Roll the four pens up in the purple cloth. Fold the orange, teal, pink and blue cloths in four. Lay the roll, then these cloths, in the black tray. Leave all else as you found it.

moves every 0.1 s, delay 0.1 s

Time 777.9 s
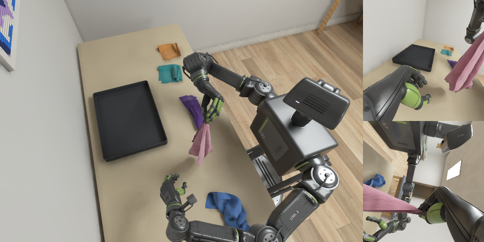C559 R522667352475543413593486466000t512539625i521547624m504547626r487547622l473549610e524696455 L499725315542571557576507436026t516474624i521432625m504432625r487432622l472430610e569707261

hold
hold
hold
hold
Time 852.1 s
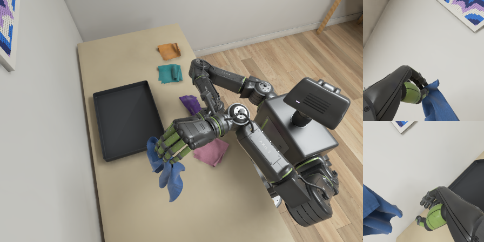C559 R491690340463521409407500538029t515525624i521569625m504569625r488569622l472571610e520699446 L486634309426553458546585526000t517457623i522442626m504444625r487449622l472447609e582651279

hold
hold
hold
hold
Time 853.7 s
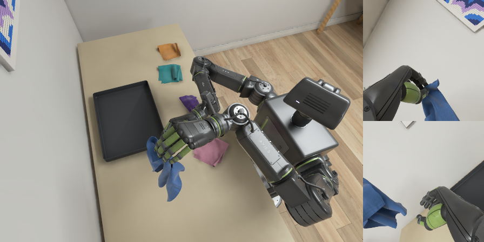C559 R490686339480521404402500520025t515528624i521568625m504568625r488569622l472571610e523699454 L486634309426553458546585526000t517457623i522442626m504444625r487449622l472447609e582651279

R494487497499484500500
R494488497500484500500t500498500i500501500r500499500e506492509
R495488496500484501500i500500501
R495488496499485500500
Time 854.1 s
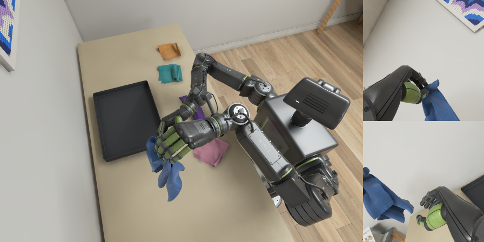C559 R488682338501520402400501499026t515527624i521568625m504568625r488569621l472571610e525697457 L486634309426553458546585526000t517457623i522442626m504444625r487449622l472447609e582651279

R494488496499485500500i500499500
R493488496500485500500
R493487494500484500500
R494487492499484501500
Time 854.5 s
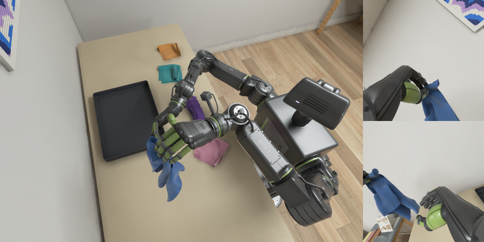C559 R485676337526519405404501474026t515527624i521567625m504568625r488568621l472571610e524695454 L486634309426553458546585526000t517457623i522442626m504444625r487449622l472447609e582651279

R495488490499484501500
R496488490500484500500
R496488489500484500500
R495487487499484500500
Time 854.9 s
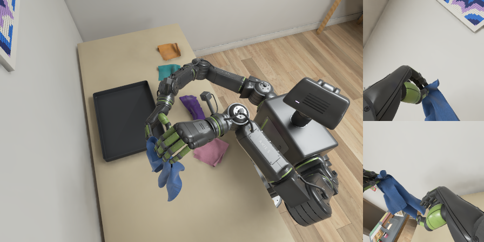C559 R483672333545518413411500454026t515527624i521567625m504568625r488568621l472571610e519699445 L486634309426553458546585526000t517457623i522442626m504444625r487449622l472447609e582651279

R495488486499484500500
R495488486500485500500
R496490488500488500500
R498492492499492501500
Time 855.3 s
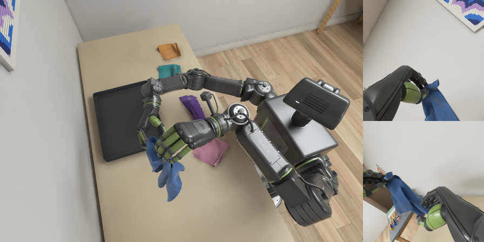C559 R481667328565518426425501434026t515527624i521567625m504568625r488568621l472571610e514699428 L486634309426553458546585526000t517457623i522442626m504444625r487449622l472447609e582651279

R500496496500496500500
R501498499500499500500
hold
hold
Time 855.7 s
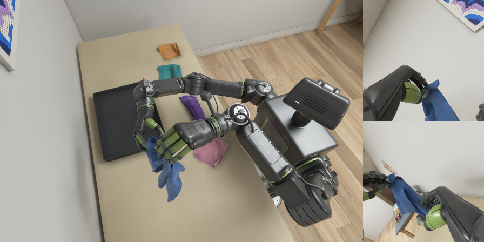C559 R480666326571517432431500428026t515527624i521567625m504568625r488568621l472571610e514697421 L486634309426553458546585526000t517457623i522442626m504444625r487449622l472447609e582651279

hold
hold
hold
hold
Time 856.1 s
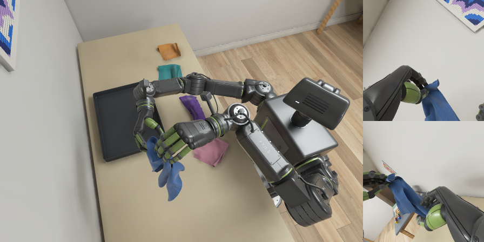C559 R480666326571517431430500428026t515527624i521567625m504568625r488568621l472571610e514697421 L486634309426553458546585526000t517457623i522442626m504444625r487449622l472447609e582651279

R504499499500501500500
R507499499500502500500
R509499498500503500500e501499512
R511498497500504500500e501498513
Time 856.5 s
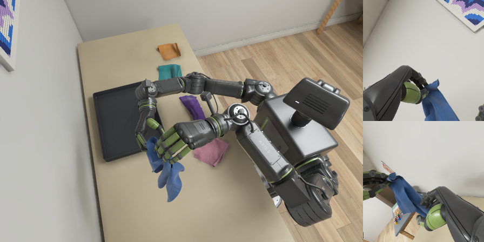C559 R482666326569517430429500430026t515527624i521567625m504568625r488568621l472571610e514697422 L486634309426553458546585526000t517457623i522442626m504444625r487449622l472447609e582651279

R512498496500505500500e501501512
R511499495500505500500
R508499493500504500500
R505499492500503500500
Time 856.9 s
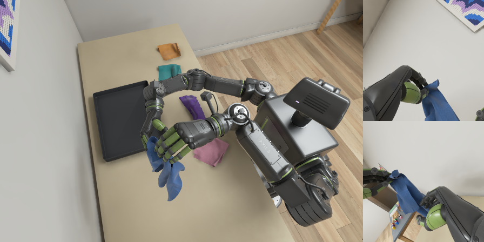C559 R486665323564517425424500435026t515527624i521567625m504568625r488568621l472571610e515697428 L487634309426553458546585526000t517457623i522442626m504444625r487449622l472447609e582651279

R504499492500503500500
R504499492500503500500
R504499493500502500500
R504499493500502500500
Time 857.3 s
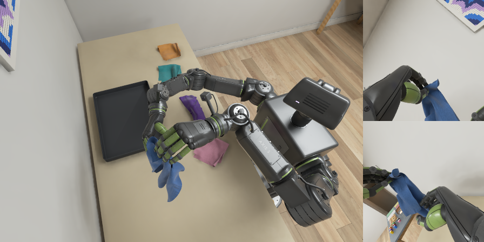C559 R487665320561517422421500438026t515527624i521567625m504568625r488568621l472571610e515697428 L486634309426553458546585526000t517457623i522442626m504444625r487449622l472447609e582651279

R505499494
R506498495500501501500
R506499495
R507499495500501500500
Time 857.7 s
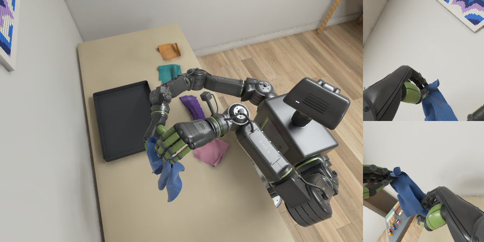C559 R488665318559517422420499440026t515527624i521567625m504568625r488568621l472571610e515696428 L486634309426553458546585526000t517457623i522442626m504444625r487449622l472447609e582651279

R507499497
R507499498
R507499499
R505499500
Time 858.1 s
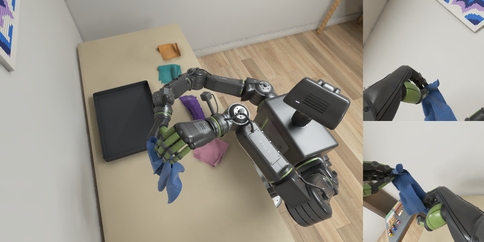C559 R491665317559517421420500440026t515527624i521567625m504568625r488568621l472571610e515696429 L486634309426553458546585526000t517457623i522442626m504444625r487449622l472447609e582651279

R503499500
hold
hold
hold
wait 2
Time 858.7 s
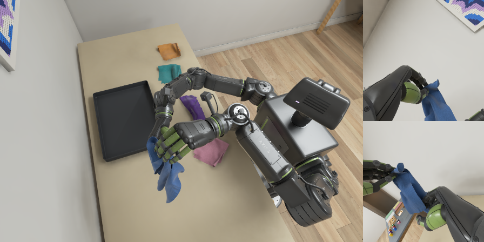C559 R491665317559517421420500440026t515527624i521567625m504568625r488568621l472571610e515696429 L486634309426553458546585526000t517457623i522442626m504444625r487449622l472447609e582651279

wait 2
R501499499r500495500l500494500
R500499499t500505499i500497499m500498499
R500499499t500503500i500496500m500495500r500497500l500496500
R500498499r500497500l500497499
R500498499t500501501i500497501m500496501
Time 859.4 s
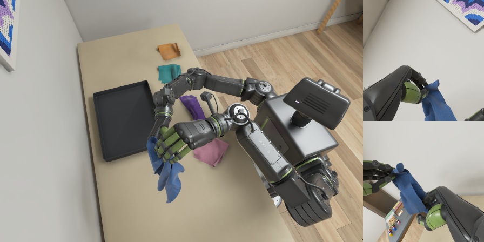C559 R491665316559517421420500440021t515530623i521565625m504566625r488563621l472565610e515696429 L486634309426553458546585526000t517457623i522442626m504444625r487449622l472447609e582651279

R500498498t500502501i500496500m500495500r500496500l500496500
Rt500503500i500495500
R500499499t500504500i500494500m500495500r500496500l500496500
R500499499t500505500
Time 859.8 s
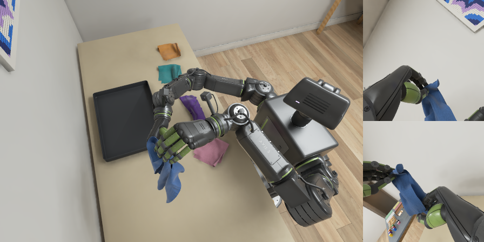C559 R490665316559517421420500440014t515531624i521560625m504560625r488560622l472562609e515696428 L486634309426553458546585526000t517457623i522442626m504444625r487449622l472447609e582651279

R500499498i500495500m500495500r500495500l500494500
Rt500504500i500494500m500495500r500495500
R500498499t500505500i500494500m500494500r500495500l500495500
Ri500494499m500495500r500495500l501494500
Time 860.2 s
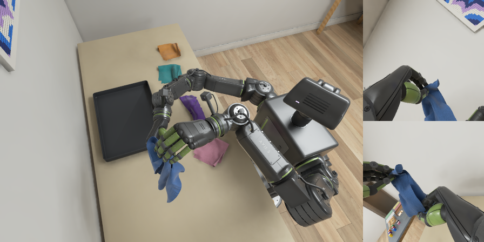C559 R490665315559517421420500440002t516537624i521554626m504554626r488554622l472556609e515696427 L486634309426553458546585526000t517457623i522442626m504444625r487449622l472447609e582651279

Rt499505500i500494499m500494500r500495500l500494500
R502499500t499506499m500495499r500495500
Rt500508499
Rt500507498
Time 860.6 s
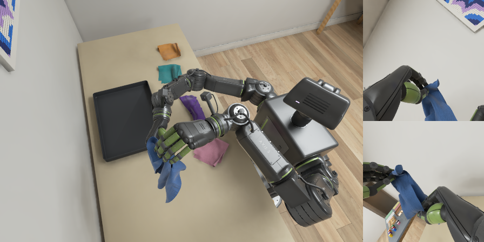C559 R489665315559517421420500440000t515537626i522550626m504549626r488548622l472549609e515696427 L486634309426553458546585526000t517457623i522442626m504444625r487449622l472447609e582651279

Rt501514495i499493497m501496498
Rt502520492i498489495m501494497
Rt502523491i498488495
Rt502523492
